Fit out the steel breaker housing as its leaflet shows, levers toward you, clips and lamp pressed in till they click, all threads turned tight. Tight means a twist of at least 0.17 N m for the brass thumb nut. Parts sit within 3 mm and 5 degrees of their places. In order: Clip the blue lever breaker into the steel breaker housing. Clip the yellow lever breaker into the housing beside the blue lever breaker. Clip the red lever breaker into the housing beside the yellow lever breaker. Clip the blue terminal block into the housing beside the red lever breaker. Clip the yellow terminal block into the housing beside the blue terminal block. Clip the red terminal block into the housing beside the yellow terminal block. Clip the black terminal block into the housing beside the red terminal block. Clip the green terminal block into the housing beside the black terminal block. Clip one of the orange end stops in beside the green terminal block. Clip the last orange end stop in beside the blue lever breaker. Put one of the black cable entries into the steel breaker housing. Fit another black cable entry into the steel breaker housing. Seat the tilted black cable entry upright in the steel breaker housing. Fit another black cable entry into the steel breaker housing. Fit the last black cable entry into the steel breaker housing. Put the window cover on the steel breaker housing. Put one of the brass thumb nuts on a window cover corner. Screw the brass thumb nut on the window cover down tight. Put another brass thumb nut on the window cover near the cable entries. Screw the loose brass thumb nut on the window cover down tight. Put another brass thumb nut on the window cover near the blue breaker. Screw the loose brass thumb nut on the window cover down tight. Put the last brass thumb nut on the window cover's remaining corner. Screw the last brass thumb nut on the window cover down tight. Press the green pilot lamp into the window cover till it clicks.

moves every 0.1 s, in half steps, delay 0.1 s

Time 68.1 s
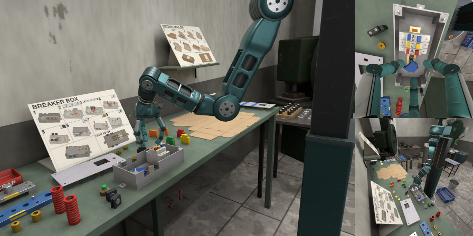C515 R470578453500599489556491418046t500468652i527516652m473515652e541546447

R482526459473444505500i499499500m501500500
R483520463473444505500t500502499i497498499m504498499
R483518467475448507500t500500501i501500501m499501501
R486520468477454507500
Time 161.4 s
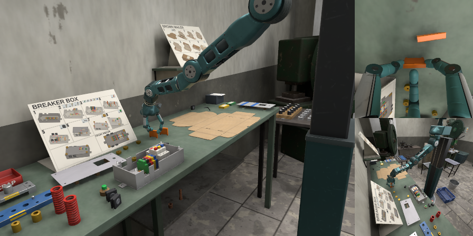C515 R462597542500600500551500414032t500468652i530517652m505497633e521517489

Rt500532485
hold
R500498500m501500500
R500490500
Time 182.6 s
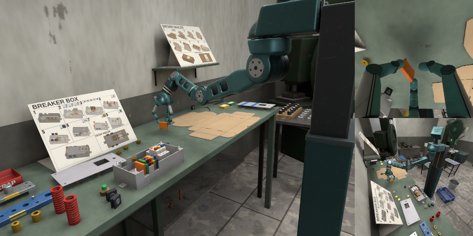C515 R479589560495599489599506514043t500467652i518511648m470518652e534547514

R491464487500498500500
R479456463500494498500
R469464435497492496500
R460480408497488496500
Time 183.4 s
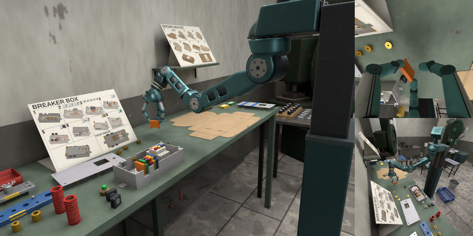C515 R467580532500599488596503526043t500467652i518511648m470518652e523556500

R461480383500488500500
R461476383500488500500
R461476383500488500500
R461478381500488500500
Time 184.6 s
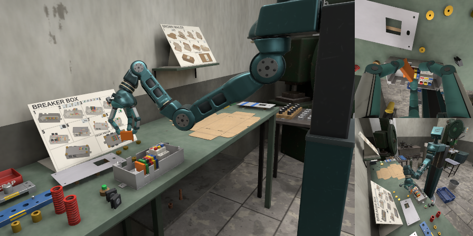C515 R448570470501599489589504546043t500467652i518511648m470518652e507560469

hold
hold
hold
R500496500
R500484500e500484500
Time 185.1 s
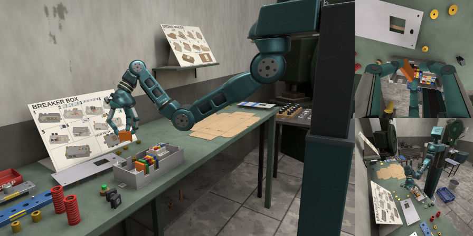C515 R448570469501599489588504546043t500467652i518511648m470518652e507560469

R500466500e500468500
R500452500e498456500
R500450500e498454500
R500454500e500456500
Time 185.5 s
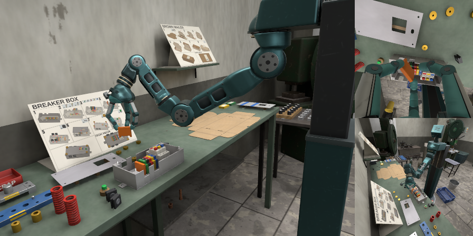C515 R448562469501599489588504546043t500467652i518511648m470518652e506551469

R500458500e500458500
R500462500e502462500
R500464500e502464500
R500474500e506470497
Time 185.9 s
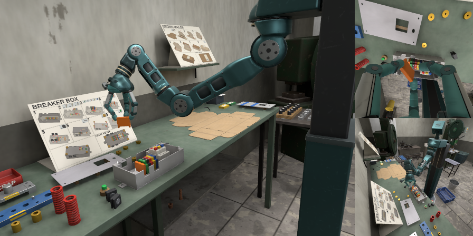C515 R448553468501599489588504546043t500467652i518511648m470518652e506543469

hold
hold
hold
hold
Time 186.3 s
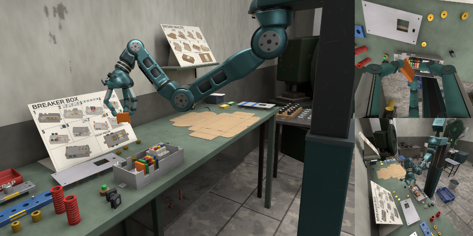C515 R448551468501599489589504546043t500467652i518511648m470518652e507541469

hold
B500500498
B500500492
B500500481
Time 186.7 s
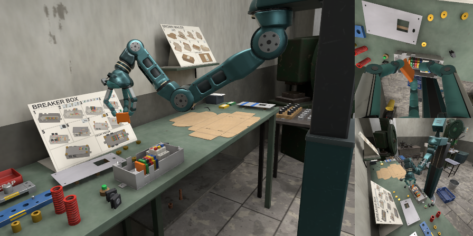C515 R448551469501599489589504546043t500467652i518511648m470518652e507541470

B500500469
R501500504 B500500458
B500500449
R503500503 B500500440
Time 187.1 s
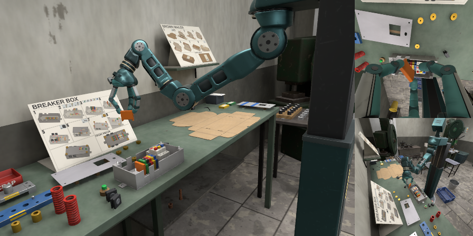C515 R452551483500599489593504537043t500467652i518511648m470518652e512541479

B500500433
R501500502 B500500427
B500500423
R501498502 B500500419
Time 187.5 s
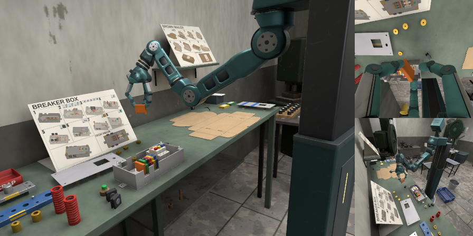C515 R464551510498599489598504518043t500467652i518511648m470518652e522541495

B500500418
B500500418
B500500420
B500500424
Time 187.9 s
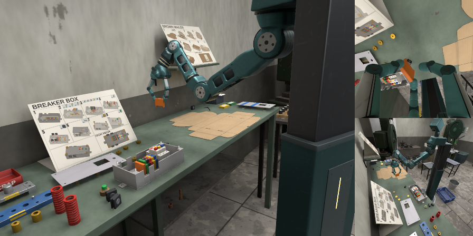C515 R486551539496599490600504494043t500467652i518511648m470518652e539541510

B500500429
B500500436
R498500499 B500500443
B500500452
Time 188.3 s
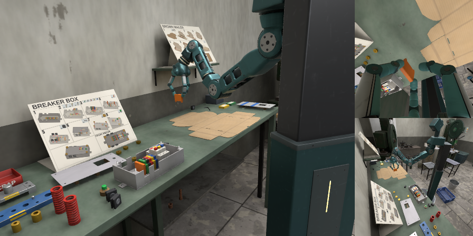C515 R509551558494599491597504474043t500467652i518511648m470518652e554541519

B500500463
R498500499 B500500474
R497500498 B500500485
B499500492
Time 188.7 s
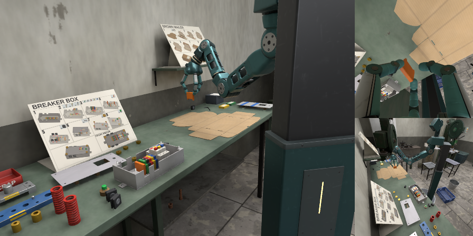C515 R521551566493599492593504465043t500467652i518511648m470518652e561541522

B495500487
B488500471
B482501454
R505496496 B477501440
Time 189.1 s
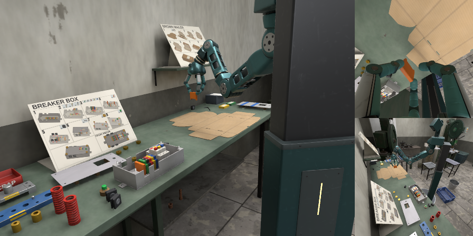C515 R528551567493599492591503459043t500467652i518511648m470518652e568541519

R506496496502502501500 B474502433
B472502430
B473502433
B476501441
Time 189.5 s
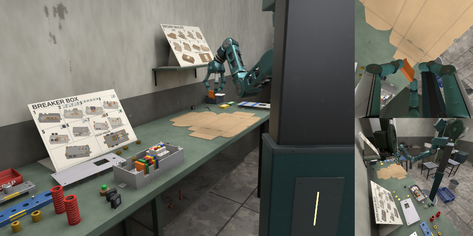C515 R557551565491599494581504442043t500467652i518511648m470518652e585541511

B481501453
B487501467
R498502502 B494500484
R495502503 B497500502
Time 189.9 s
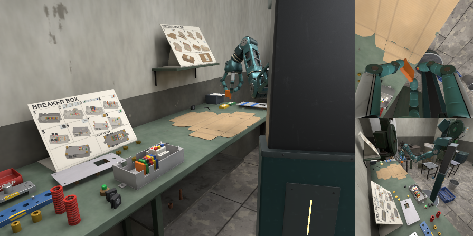C515 R573551561490599496573504432043t500467652i518511648m470518652e593541505

B494500518
B488500534
R495496495500498498500 B482499548
B477499560
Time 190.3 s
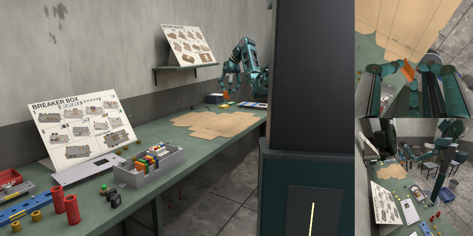C515 R563551558490599495577504436043t500467652i518511648m470518652e584541501

B474499567
R501500498 B472498572
B471498577
R500500500 B471498576
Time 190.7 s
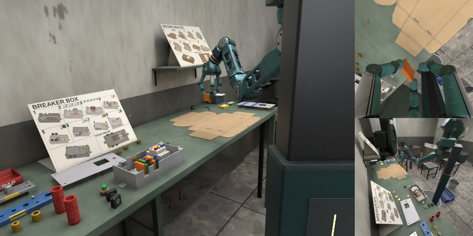C515 R533551537492599493589504454043t500467652i518511648m470518652e564541487

B473498571
B475499565
B478499555
R504502505499500502500 B483499543
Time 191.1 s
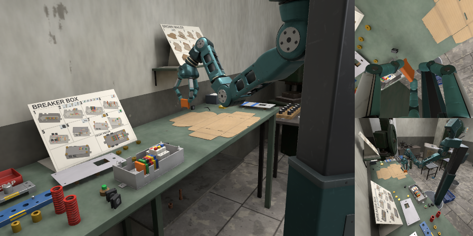C515 R507551512494600492596504472043t500467652i518511648m470518652e549541470

R504502505 B489500529
R503502505 B495500513
R503502505
hold
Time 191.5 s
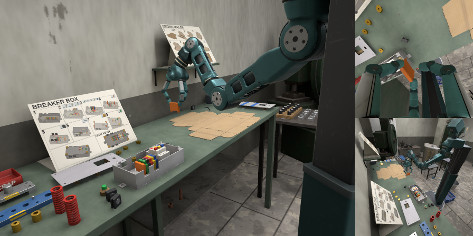C515 R499551502494599491598504480043t500467652i518511648m470518652e545541465

hold
hold
hold
R493512486
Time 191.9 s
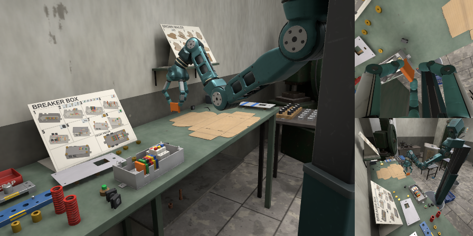C515 R500551502494599491598504480043t500467652i518511648m470518652e546541465

R486528473500498500500
R476544457500496500500
R469552443499496502500
R467560434499496502500
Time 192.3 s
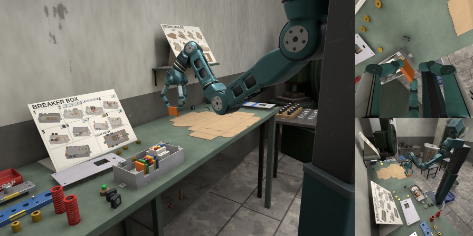C515 R496558496494599491598504481043t500467652i518511648m470518652e545548458

R468562432500494503500
R472554440
R477544452
R482532465499498502500
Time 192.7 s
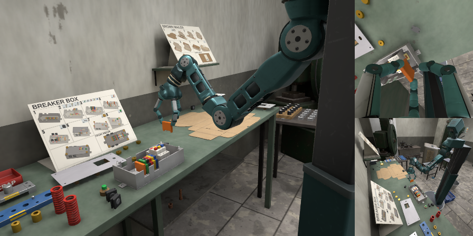C515 R490569483493599491599506484043t500467652i518511648m470518652e545557448

R488522477
R495510488
hold
hold
